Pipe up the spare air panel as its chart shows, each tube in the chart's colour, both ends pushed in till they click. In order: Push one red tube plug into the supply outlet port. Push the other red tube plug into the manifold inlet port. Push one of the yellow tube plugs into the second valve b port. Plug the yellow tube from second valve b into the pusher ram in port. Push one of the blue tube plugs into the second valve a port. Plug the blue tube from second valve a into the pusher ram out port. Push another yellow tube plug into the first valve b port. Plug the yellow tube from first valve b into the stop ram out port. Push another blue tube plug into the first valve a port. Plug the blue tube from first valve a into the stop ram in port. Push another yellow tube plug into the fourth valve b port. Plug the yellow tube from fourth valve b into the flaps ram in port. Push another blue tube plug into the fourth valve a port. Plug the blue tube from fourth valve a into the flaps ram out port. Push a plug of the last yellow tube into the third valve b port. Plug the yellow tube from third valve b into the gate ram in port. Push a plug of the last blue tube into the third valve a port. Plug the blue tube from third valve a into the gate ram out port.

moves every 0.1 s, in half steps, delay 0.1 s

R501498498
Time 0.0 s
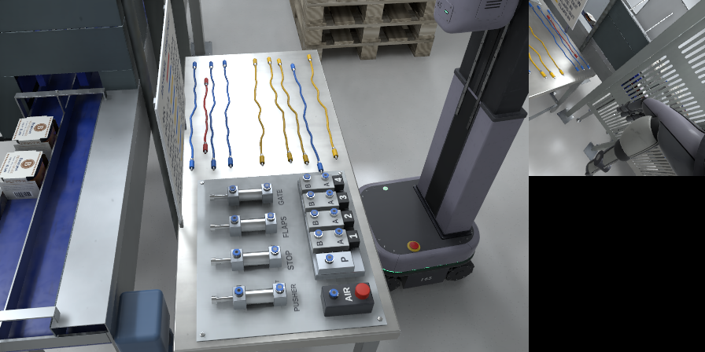C547 R532649653500600500402500482081t513490603i518589604m503590605r489590602e580577597

Rm500499500
Ri498500500m500484499r500491501
Ri496500500m500463488r500464495
Ri496500500m501453468r502446473
Ri497500500m502464463r502456456
Rm501484473r502480460
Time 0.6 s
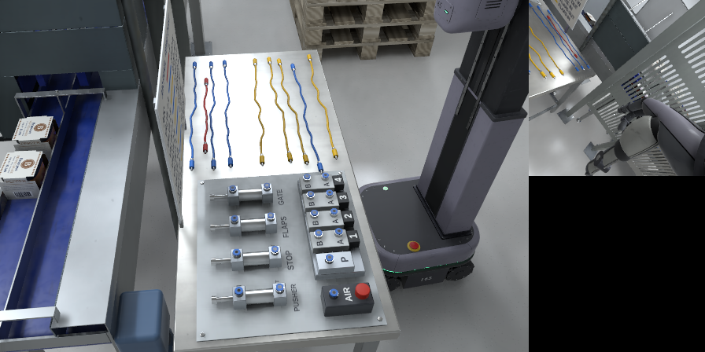C547 R532649653500600500402500482062t513490603i514589604m504541578r491537578e580577597

Rm501496488
Rm500498494r500500493
Rm500500496r500500497
R499500495m500500497
R491502488500496504500r500500499
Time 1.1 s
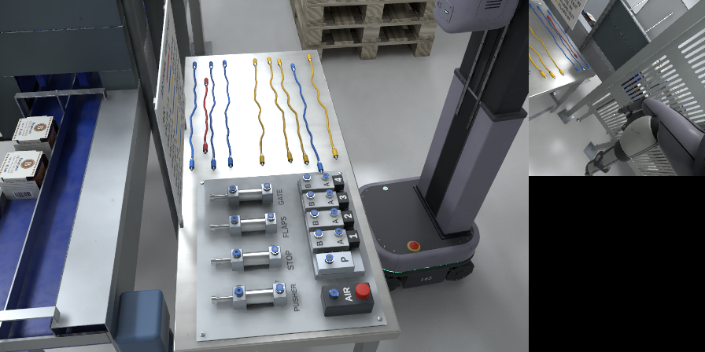C547 R532649653500600500402500482061t513489603i513589604m505537563r491534555e580577597

R473508475498492511500
R451516456498484520500
R431524435497480526500e491506499
R414530414496474535500e488510497
R400532392495474541500e484512496
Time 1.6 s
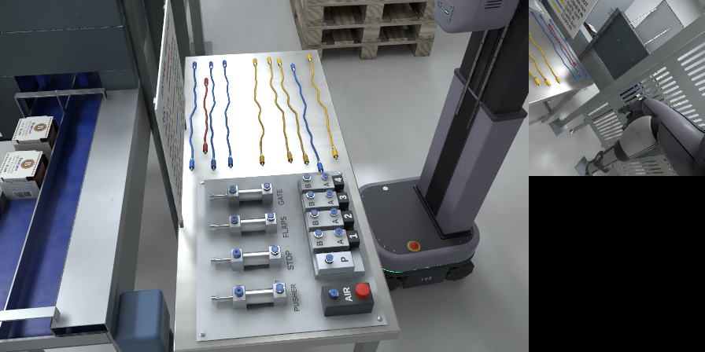C547 R521653644487599498405487472061t513489603i513589604m505537563r491534555e579578597

R392534371495474548500
R391532352493478552500
R397532337493482552500e485512498
R407530324493488549500e484512496
R425530314494494543500e484512496
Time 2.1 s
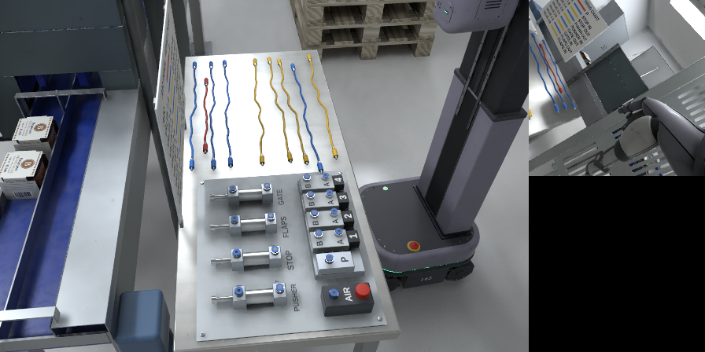C547 R499660615456589489420456459061t513489603i513589604m505537563r491534555e576580596

R444532309494498534500e485512494
R467534304496502523500e485510494
R492536302497504512500e488510493
R518536303499504502500e489508491
R544536306501500491500e491508492
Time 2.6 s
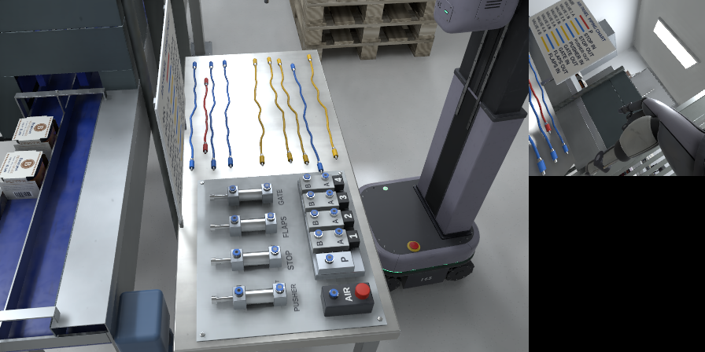C547 R492666577443581488428443461061t513489603i513589604m505537563r491534555e573582594

R567534315504494481500e492506493
R585530323505490475500e494504494
R599522335507484472500e496504495
R607516349507480472500e498504496
R608510368508476474500e498502496
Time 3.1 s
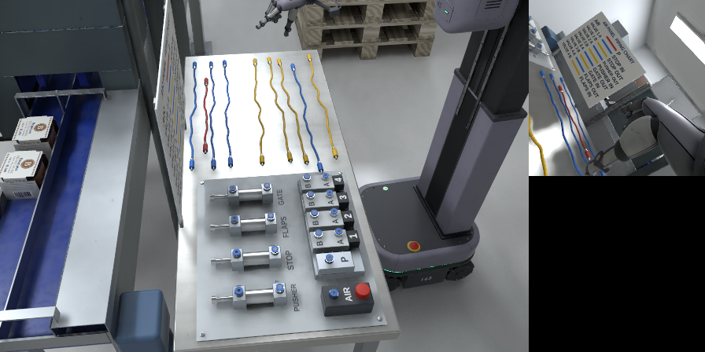C547 R508673542456589487422456455061t513489603i513589604m505537563r491534555e572583592

R606506388507476476500e498502499
R594500409505476480500e498502499
R580498428505480482500e499502502
R559496449503484488500e499500502
R539496469502488492500e499500502
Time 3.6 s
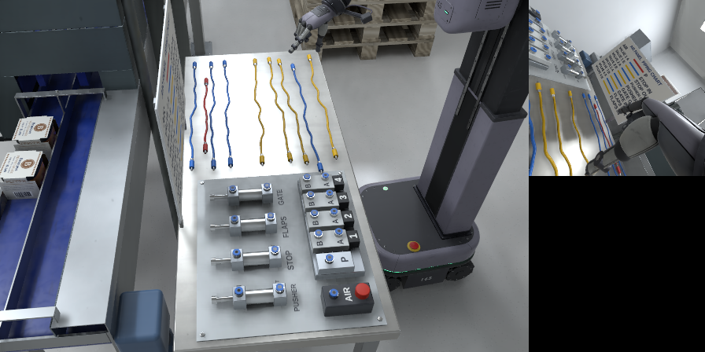C547 R527674524471595486425469442061t513489603i513589604m505537563r491534555e572583591

R521498484500494496500e499500502
hold
hold
hold
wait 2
B500501501
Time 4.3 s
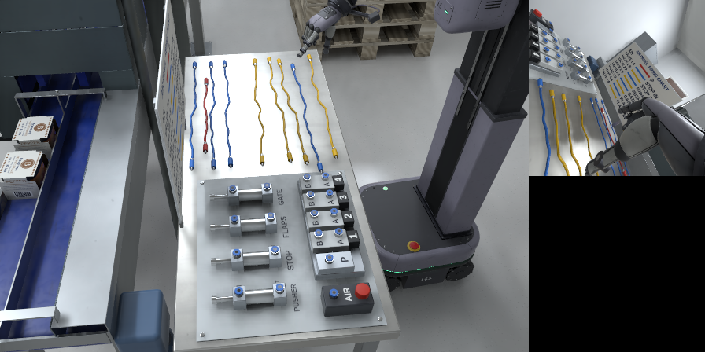C547 R529674522473595485426470440061t513489603i513589604m505537563r491534555e572583592

B503507503
B507517507
B511528512
B514537517
B517546521
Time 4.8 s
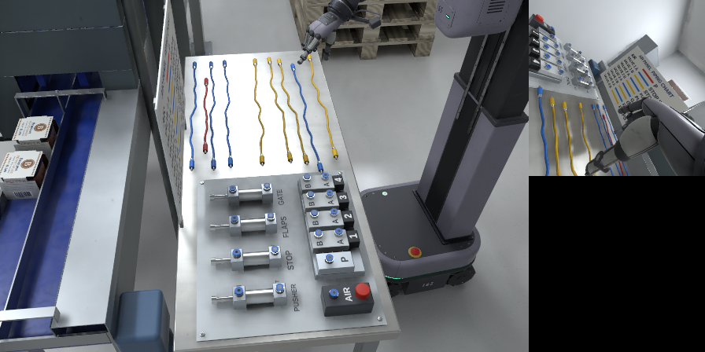C547 R528673507474595484428470438061t513489603i513589604m505537563r491534555e568583578

B519554524
B521559526
B522563528
B523565529
B523565529
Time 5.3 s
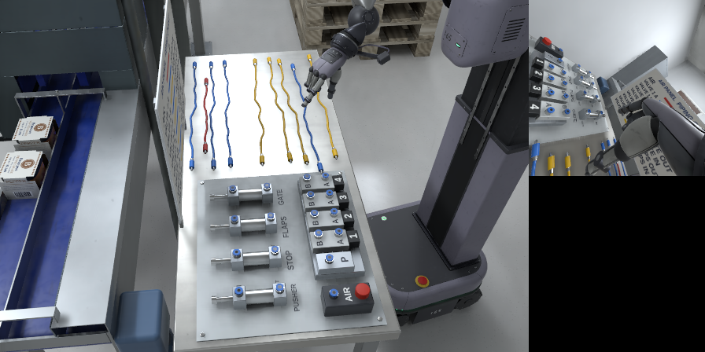C547 R529674463476595482434470431061t513489603i513589604m505537563r491534555e562583538

B523562528
R502498501 B521558527
B519552524
B516545520
B514537516
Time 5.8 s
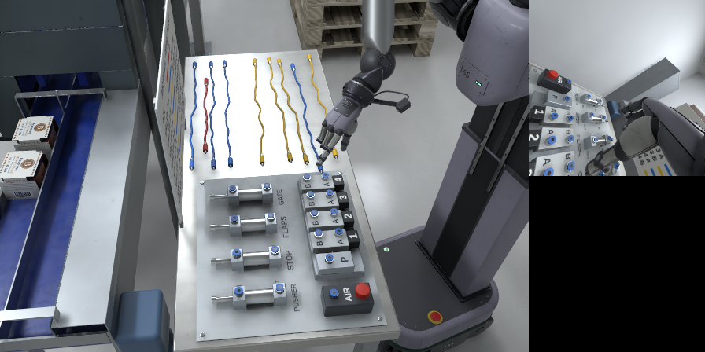C547 R533674422477595480441470425061t513489603i513589604m505537563r491534555e559583499

B510527512
B506516508
hold
hold
hold
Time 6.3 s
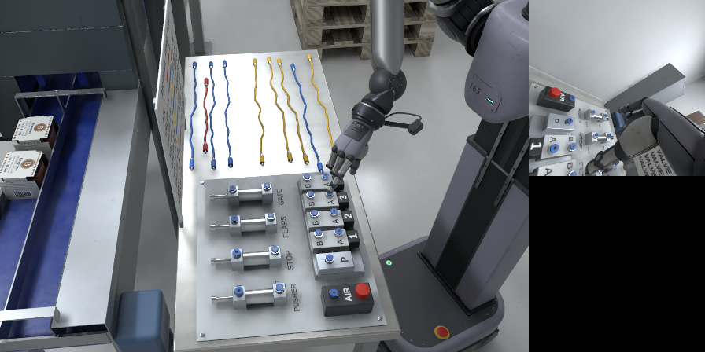C547 R535673411478595480443470424061t513489603i513589604m505537563r491534555e559583489

hold
hold
R500504504498514503500t500502500i500499500
R497506517494530506500t500510501i500491501
R497510526492542509500t500513501i500487501
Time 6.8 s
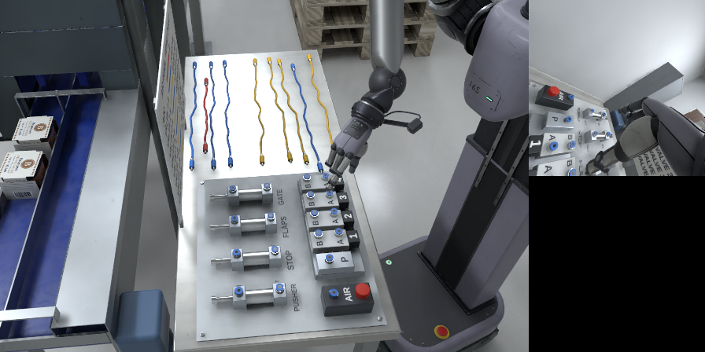C547 R534674412475595480439469428056t513493604i513586605m505537563r491534555e559583488

R497512529491548511500t500515501i500485501
R496514528491548511500t500513500i500486500
R496514528491548511500t500512500i500487500
R496512528491548511500t500512500i500488500
R496512528491550511500t500511500i500488500
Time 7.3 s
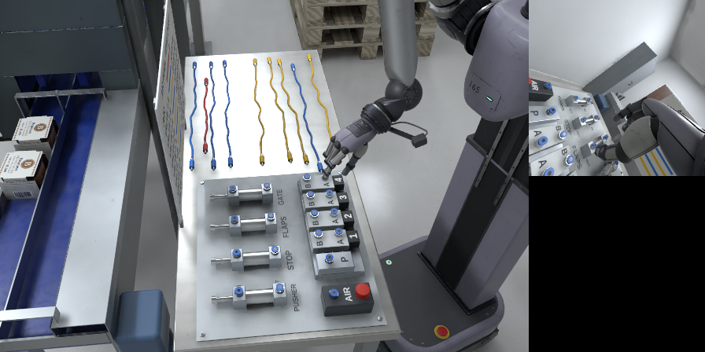C547 R533676418463591484421460453025t513513605i513564605m505537563r491534555e560585480

R496512528491550511500t500508500i500495500
R495512525491550511500t500504500i500495500
R494514527491548511500t500503500
R495512525492546509500t500502499i500497499
R498508520495532509500t501511497i501489497m500500498r500500499
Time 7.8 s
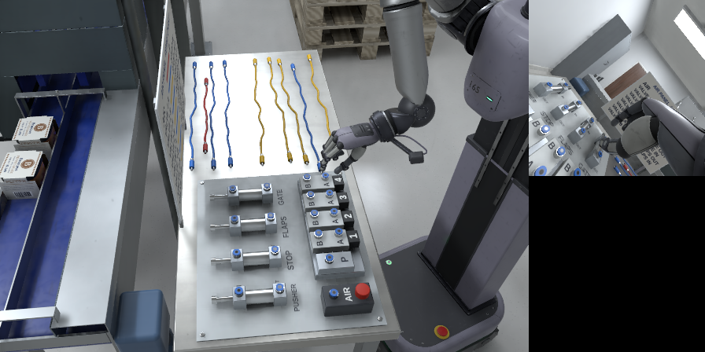C547 R531679424452588493414452485012t513521604i513556605m505537562r491534555e559590471

R499504509t500503499i500497499m500500499r501500500
R501502503499508502500t500508498i500493498m500500499r500500499
R502500501t499496502i499506502m500500501r500500501
Rt500501500i500499500r499500500
Rt499495502i499506502r500500501
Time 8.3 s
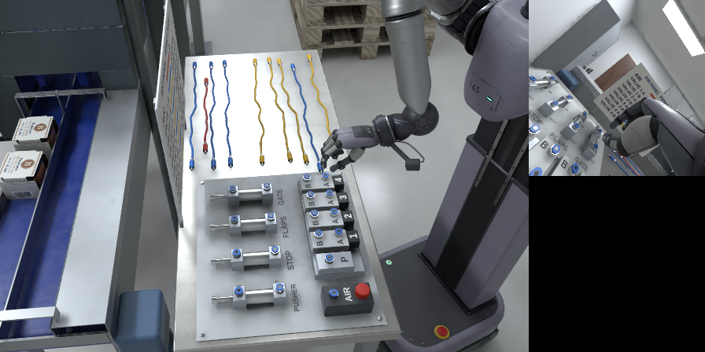C547 R531680425450587496414450493006t513526604i513552605m505537562r491534555e559591469

R496502507496498495500t500497501
R487506523487496486500
R481512537479494476500t500499500
R477514549476492470500e463496608
R476516551472492468500
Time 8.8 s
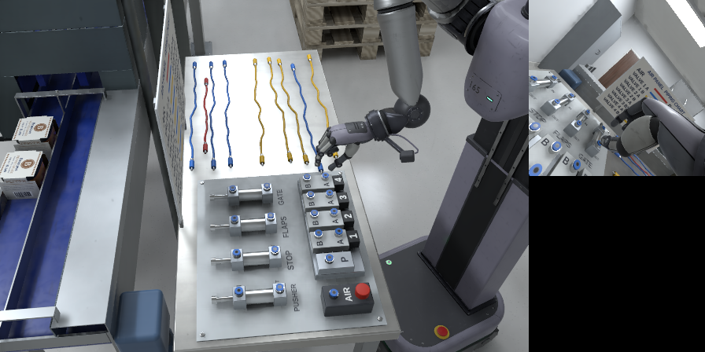C547 R528681430460591487409459494010t513523605i513555606m505537562r492534556e555590478

R476514551472492468500
R477516549471492467500
R477516549473490466500
R477516549473490466500
R477518549472492468500
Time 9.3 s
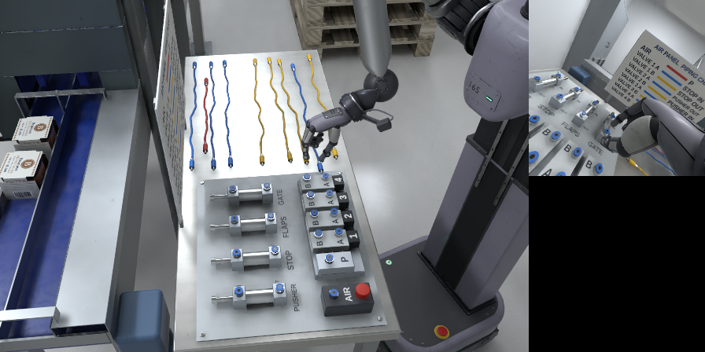C547 R523685439483593467402480494010t513523605i513555606m505537562r492534556e551593504

R477518549471492467500
R475518548471492467500
R480514539476492473500
R490510526
R496504511493498492500
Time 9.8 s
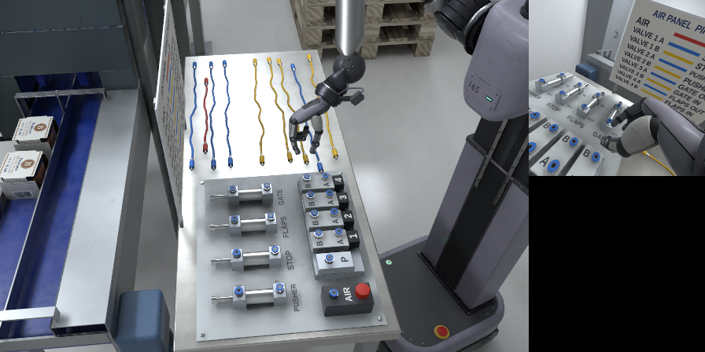C547 R519688448503587451400499491010t513523605i513555606m505537562r492534556e552599524

hold
hold
hold
R488508509500502500500
R474518522499504502500
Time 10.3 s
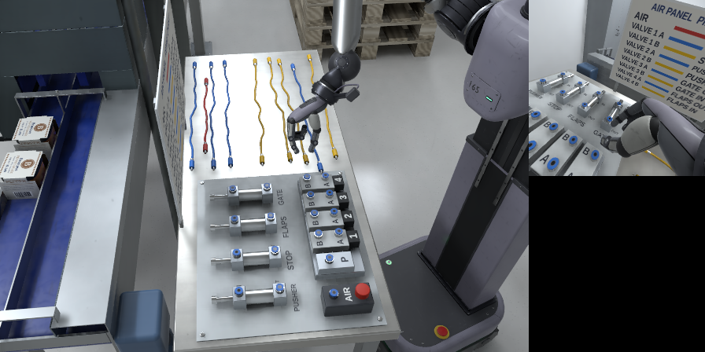C547 R519688448505587450400500491010t513523605i513555606m505537562r492534556e553600526

R452528539499508502500
R437534554497512501500
R422536568497514501500
R412536576497516501500
R406534584497518501500
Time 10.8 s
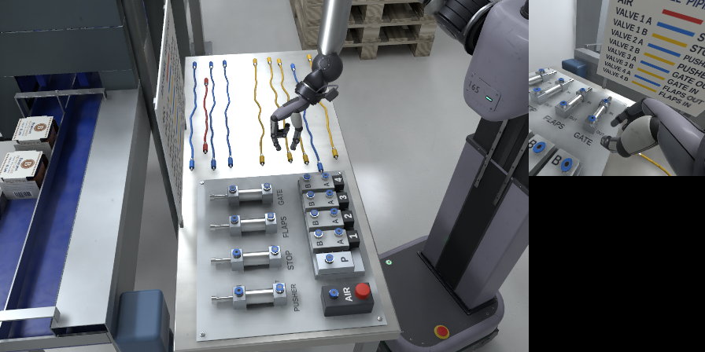C547 R506695459501586448400500498010t513523605i513555606m505537562r492534556e552607532

R402532587496518500500
R399528587495518501500
R397524586495518501500
R397522586496518502500
R396522585497518501500
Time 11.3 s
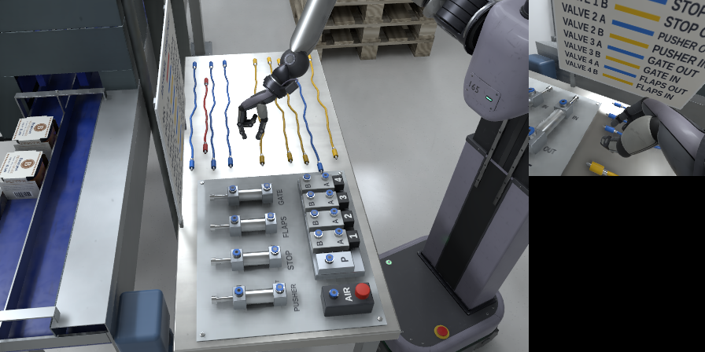C547 R485701476494584446401500511010t513523605i513555606m505537562r492534556e552615536

R397522584497518501500
R400522578497518501500
R409526566496516502500
R422532547496514502500
R443538523497512501500
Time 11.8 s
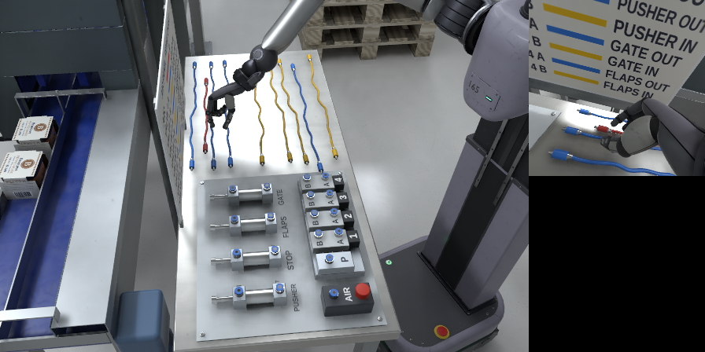C547 R465706491488582445402500521010t513523605i513555606m505537562r492534556e548625533

R462540501
R482530492
hold
hold
hold
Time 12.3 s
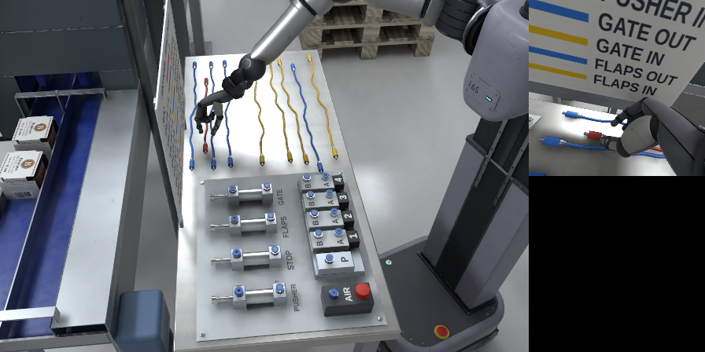C547 R460712491486582445403500525010t513523605i513555606m505537562r492534556e545631529

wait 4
R504496498
hold
hold
hold
R499508490499504502500
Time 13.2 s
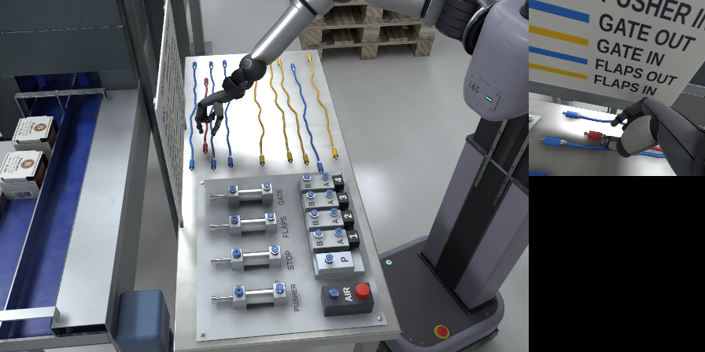C547 R460712491486582445403500525010t513523605i513555606m505537562r492534556e545631529

R498518480499508502500
R494532474500510500500
R494536474500508500500
R495536476
R498530483
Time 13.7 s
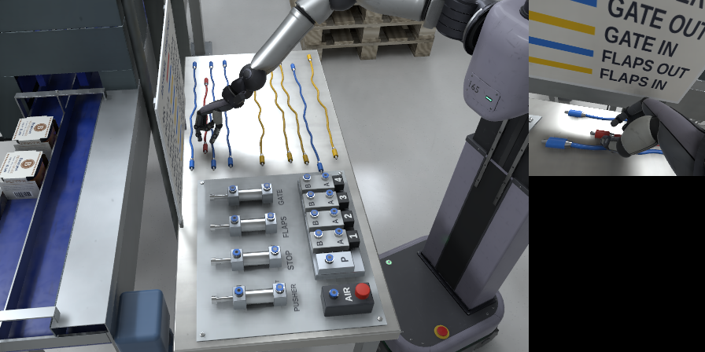C547 R459718487483582445404500530010t513523605i513555606m505537562r492534556e543636526

R500520488
hold
hold
hold
hold
